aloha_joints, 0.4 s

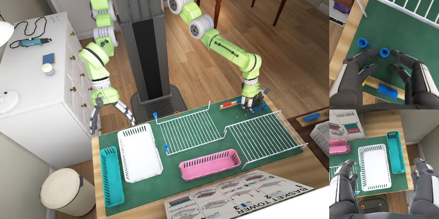R joints 7 -19 85 51 33 -104 123, 613 -263 256, 52 -6 -85, -12 -99 0, 126, tips 18 -74 147, 18 74 147, -18 74 147, -18 -74 147. L joints 22 -4 55 38 22 -79 113, 586 398 35, 35 14 -93, 38 -93 0, 25, tips 19 21 147, 18 -21 147, -18 -20 146, -18 20 146. Torso joints 707. Base. Camera 1053 -143 870, -58 11 -80, 28 96 -8
[0.376, -0.065, 0.968, 0.655, 0.392, -1.387, 1.974, 0.20, 0.019, 0.021, 0.147, 0.018, -0.021, 0.147, -0.018, -0.020, 0.146, -0.018, 0.020, 0.146, 0.126, -0.324, 1.485, 0.897, 0.571, -1.810, 2.139, 1.00, 0.018, -0.074, 0.147, 0.018, 0.074, 0.147, -0.018, 0.074, 0.147, -0.018, -0.074, 0.147, 0.707, 0.000, 0.000, 0.000]

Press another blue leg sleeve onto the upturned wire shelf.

[0.375, -0.062, 0.959, 0.652, 0.387, -1.374, 1.971, 0.08, 0.019, 0.012, 0.147, 0.018, -0.013, 0.147, -0.018, -0.014, 0.146, -0.018, 0.014, 0.146, 0.126, -0.324, 1.484, 0.897, 0.571, -1.810, 2.139, 1.00, 0.018, -0.074, 0.147, 0.018, 0.074, 0.147, -0.018, 0.074, 0.147, -0.018, -0.074, 0.147, 0.707, 0.000, 0.000, 0.000]
